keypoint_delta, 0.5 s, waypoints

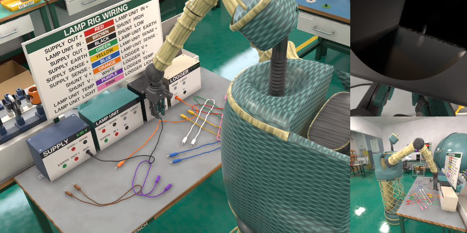R -180 1215 1580, -4 100 5, 71 0 70, 24. Base. Camera 2064, -5 62 78, 100 8 0

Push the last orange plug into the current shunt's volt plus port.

R449486423526501474489500509 B500500500
